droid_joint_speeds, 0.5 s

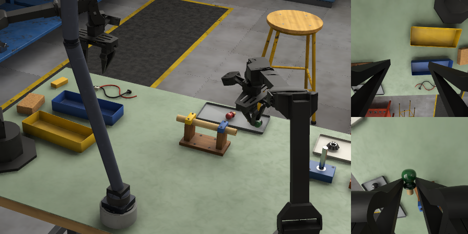R joints 37 24 75 -5 75 -41, 468 -189 126, 14 -1 -99, -97 19 -14, 20. L joints 43 -12 95 0 96 42, 277 264 266, 1 -2 -100, 3 100 -2, 66. Camera -1017 -684 1049, 76 39 -51, 48 -88 4

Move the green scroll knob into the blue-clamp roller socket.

[-0.04, 0.18, -0.08, 0.11, 0.09, -0.59, 0.77, 0.00, 0.00, 0.00, 0.00, 0.00, 0.00, 0.00]
